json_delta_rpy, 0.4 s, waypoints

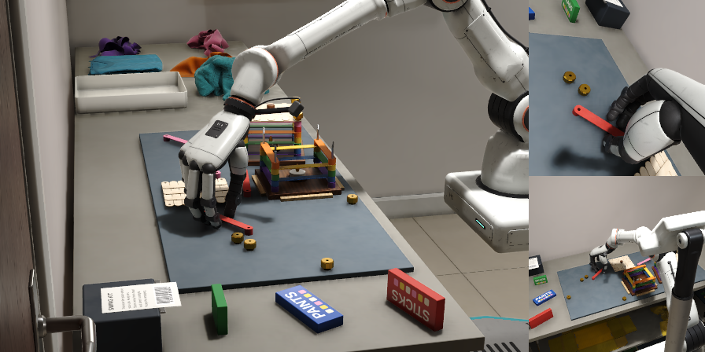R 753 147 33, -1 -1 -100, 81 59 -2, 25, tips 22 44 177, 34 90 178, 9 90 178, -14 57 94, -30 55 85. Base. Camera 981 1706 711, -18 -92 -36, -98 20 0

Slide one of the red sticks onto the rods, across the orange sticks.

{"arm": {"position": {"x": -0.6, "y": -0.2, "z": -1.4}, "rotation": {"roll": 0.1, "pitch": 0.1, "yaw": -0.4}, "grip": 0.00, "thumb": {"thumb_x": 0.0, "thumb_y": 8.9, "thumb_z": 0.0}, "index": {"index_x": 0.2, "index_y": -10.3, "index_z": -0.1}, "middle": {"middle_x": 0.0, "middle_y": -9.5, "middle_z": 0.0}, "ring": {"ring_x": 0.0, "ring_y": -0.3, "ring_z": -0.3}, "little": {"little_x": 0.2, "little_y": 0.4, "little_z": -0.5}}, "base": {"forward": -0.1, "left": -0.3, "turn_left": 0.0}}
